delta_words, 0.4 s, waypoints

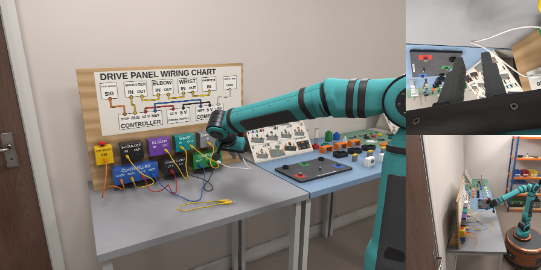R 130 362 1063, 35 73 59, -85 -1 52, 22. Camera 517, -1 24 97, 100 4 0

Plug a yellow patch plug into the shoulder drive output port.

R left 49 down 50 near 54 tipaway 2 cw 34 tipright 3
